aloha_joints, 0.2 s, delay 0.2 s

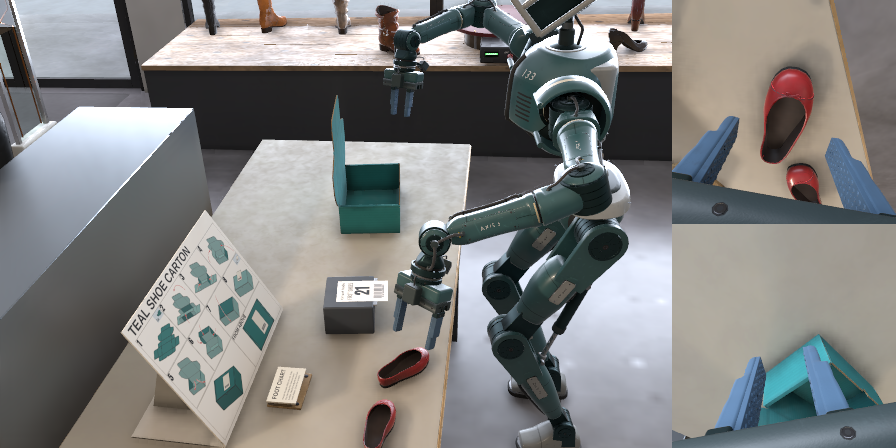R joints 112 65 -111 111 103 -72 -17, 442 -260 193, 11 22 -97, -87 49 1, 35. L joints 86 89 -102 86 75 -61 50, 405 630 78, 21 26 -94, -74 67 2, 78. Torso joints 389. Base. Camera 394 1808 1060, 11 -85 -52, -99 -9 -7
[1.499, 1.550, -1.785, 1.493, 1.307, -1.071, 0.877, 0.71, 1.956, 1.132, -1.938, 1.943, 1.798, -1.262, -0.294, 0.32, 0.389, 0.000, 0.000, 0.000]

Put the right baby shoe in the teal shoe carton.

[1.397, 1.435, -1.827, 1.291, 1.390, -0.913, 0.800, 0.67, 1.955, 1.132, -1.939, 1.942, 1.798, -1.262, -0.294, 0.32, 0.389, 0.000, 0.000, 0.000]
